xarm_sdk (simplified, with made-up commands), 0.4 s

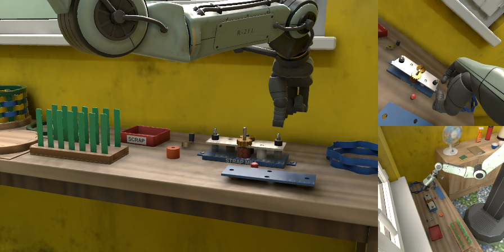R 537 -459 97, 1 2 -100, 97 -26 0, 13, tips 22 33 128, 24 77 129, 8 53 89, -14 48 79. Camera -351 -340 304, 97 9 -23, 9 -100 0
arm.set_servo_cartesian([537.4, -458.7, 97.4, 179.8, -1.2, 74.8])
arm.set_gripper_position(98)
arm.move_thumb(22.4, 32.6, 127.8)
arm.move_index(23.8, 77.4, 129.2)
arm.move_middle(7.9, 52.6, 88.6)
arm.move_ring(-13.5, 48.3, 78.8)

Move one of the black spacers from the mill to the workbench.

arm.set_servo_cartesian([567.2, -462.0, 95.1, 179.7, -0.5, 74.8])
arm.set_gripper_position(115)
arm.move_thumb(22.9, 31.5, 128.7)
arm.move_index(22.8, 80.6, 130.0)
arm.move_middle(8.0, 52.5, 90.0)
arm.move_ring(-13.5, 48.3, 80.2)
